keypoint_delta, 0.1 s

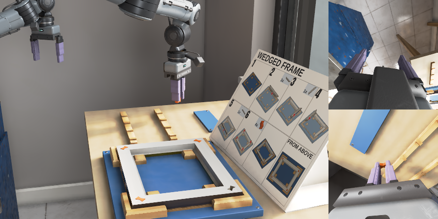R 42 459 1404, 1 100 0, -52 1 -85, 17. L -440 377 1631, 0 100 0, 94 0 -34, 94. Base. Camera 1317, 0 34 94, 100 1 0

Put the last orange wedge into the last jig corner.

R508498453491500485509500514 L499500500 B500500500
